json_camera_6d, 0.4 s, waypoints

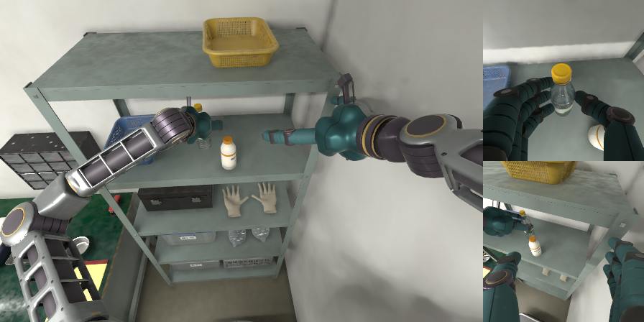R 188 -108 677, -30 -24 92, 92 -32 21, 202, tips 0 -119 232, 37 116 235, 0 116 235, -37 116 235. L -168 -149 963, 5 -16 99, 100 3 -5, 54, tips 0 40 231, 37 -33 233, 0 -43 235, -37 -34 234. Camera 2122, 0 -69 -72
{"right": {"position": [0.188, -0.108, 0.677], "rotation": [-0.246, -0.914, -0.322, 0.922, -0.324, 0.214], "gripper": 0.202, "thumb": [0.000, -0.119, 0.232], "index": [0.037, 0.116, 0.235], "middle": [0.000, 0.116, 0.235], "ring": [-0.037, 0.116, 0.235]}, "left": {"position": [-0.168, -0.149, 0.963], "rotation": [0.020, -0.987, -0.159, 0.998, 0.029, -0.050], "gripper": 0.054, "thumb": [0.000, 0.040, 0.231], "index": [0.037, -0.033, 0.233], "middle": [0.000, -0.043, 0.235], "ring": [-0.037, -0.034, 0.234]}}

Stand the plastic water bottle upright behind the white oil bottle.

{"right": {"position": [0.191, -0.108, 0.677], "rotation": [-0.246, -0.913, -0.324, 0.920, -0.325, 0.217], "gripper": 0.202, "thumb": [0.000, -0.119, 0.232], "index": [0.037, 0.116, 0.235], "middle": [0.000, 0.116, 0.235], "ring": [-0.037, 0.116, 0.235]}, "left": {"position": [-0.082, -0.156, 0.974], "rotation": [0.062, -0.983, -0.171, 0.993, 0.077, -0.086], "gripper": 0.039, "thumb": [0.000, 0.022, 0.226], "index": [0.037, -0.027, 0.231], "middle": [0.000, -0.027, 0.231], "ring": [-0.037, -0.026, 0.232]}}
